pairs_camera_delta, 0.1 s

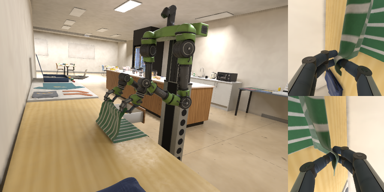R -304 28 1262, -75 56 -35, -38 -80 -46, 0, tips 0 -7 143, 12 1 145, -12 1 145. L -140 93 1012, -75 56 -34, 39 80 46, 0, tips 0 5 142, 12 -5 144, -12 -5 144. Base. Camera 1309, 7 -98 -21

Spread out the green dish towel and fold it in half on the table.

R: position x=+37 y=+24 z=+31 rotation rx=+1.7 ry=+0.7 rz=-2.5 thumb thumb_x=+0 thumb_y=+22 thumb_z=-14 index index_x=+0 index_y=-18 index_z=-11 middle middle_x=+0 middle_y=-19 middle_z=-11 | L: position x=+36 y=+25 z=+30 rotation rx=+1.7 ry=+0.7 rz=-2.5 thumb thumb_x=+0 thumb_y=-19 thumb_z=-11 index index_x=+0 index_y=+16 index_z=-8 middle middle_x=+0 middle_y=+16 middle_z=-8 | base forward=+0 left=+0 turn_left=+0.0
